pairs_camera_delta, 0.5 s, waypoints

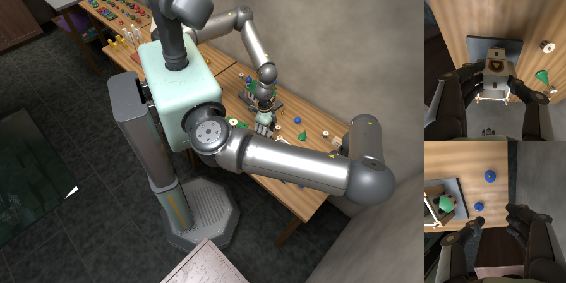R 474 131 964, 5 56 83, 67 59 -44, 39, tips 0 -29 145, 23 27 147, 0 28 147, -23 28 146. L 263 -39 1137, 22 70 68, 73 -58 35, 36, tips 0 27 145, 23 -26 146, 0 -27 146, -23 -25 147. Base. Camera 1865, -5 -56 -82

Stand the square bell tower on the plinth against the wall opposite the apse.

R: position x=+0 y=+0 z=+0 grip=+1 thumb thumb_x=+0 thumb_y=-1 thumb_z=+0 index index_x=+0 index_y=+0 index_z=+0 middle middle_x=+0 middle_y=+0 middle_z=+0 ring ring_x=+0 ring_y=+0 ring_z=+0 | L: position x=+0 y=+1 z=+2 rotation rx=-0.1 ry=+0.1 rz=+0.0 grip=-15 thumb thumb_x=+0 thumb_y=-7 thumb_z=-2 index index_x=+0 index_y=+4 index_z=-1 middle middle_x=+0 middle_y=+5 middle_z=-1 ring ring_x=+0 ring_y=+3 ring_z=-1 | base forward=+0 left=+0 turn_left=+0.0
